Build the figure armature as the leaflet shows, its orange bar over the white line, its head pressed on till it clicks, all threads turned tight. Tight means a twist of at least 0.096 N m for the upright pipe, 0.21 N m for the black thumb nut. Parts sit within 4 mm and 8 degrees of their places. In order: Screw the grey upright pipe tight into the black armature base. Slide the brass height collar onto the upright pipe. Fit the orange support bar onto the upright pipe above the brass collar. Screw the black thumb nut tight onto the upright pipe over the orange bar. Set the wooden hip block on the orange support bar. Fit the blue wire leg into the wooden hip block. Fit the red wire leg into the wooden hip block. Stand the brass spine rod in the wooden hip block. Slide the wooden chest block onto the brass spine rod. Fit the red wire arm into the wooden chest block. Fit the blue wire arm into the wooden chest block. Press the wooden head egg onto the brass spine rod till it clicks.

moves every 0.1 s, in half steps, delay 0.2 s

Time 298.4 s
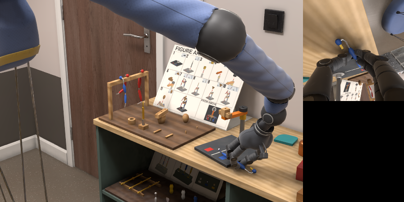C521 R573703627472585544404480480010t500484678i515511678m485521678e534565522

hold
R497492500
R497486500
R496482501
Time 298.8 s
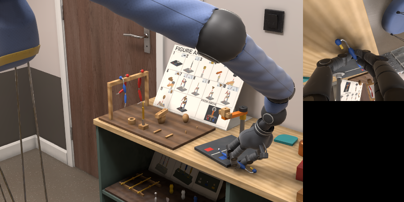C521 R573703628472585544404480480010t500483678i515511678m485521678e534565522

R493480504
R490482510
R488486513
R486492514
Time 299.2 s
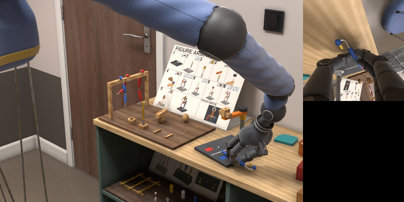C521 R572699629473585544404480480010t500483678i515511678m485521678e534564521

R486496517
R485498519
R485498516
R489498512
